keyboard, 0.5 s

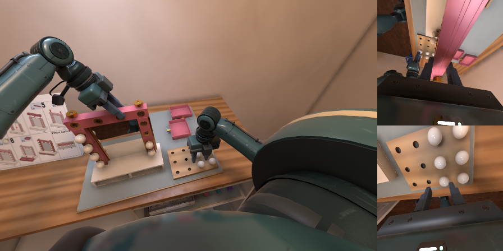R 46 513 340, -9 100 -3, 96 9 28, 43. L -225 306 385, 41 90 14, -29 -1 96, 31. Base. Head -35 44. Camera 604, 0 69 72, 100 0 0

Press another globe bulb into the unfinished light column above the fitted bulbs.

R> d6 f1 w1 k3 l1 L> x31
